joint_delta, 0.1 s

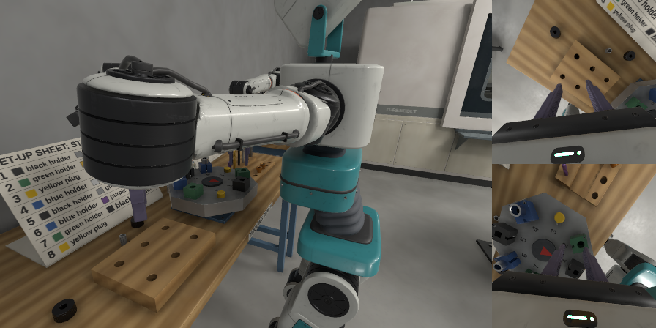R joints 98 33 -96 121 -86 84 -25, 352 -90 155, 1 1 -100, -92 -39 -1, 45. L joints 111 80 -103 121 -83 94 -92, 361 361 193, 0 0 -100, 73 -69 0, 60. Torso joints 379. Base. Camera -45 691 472, 40 -85 -35, -90 -43 2

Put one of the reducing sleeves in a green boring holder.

R491619484538480503500500 L500499500500499500501500 B500500500
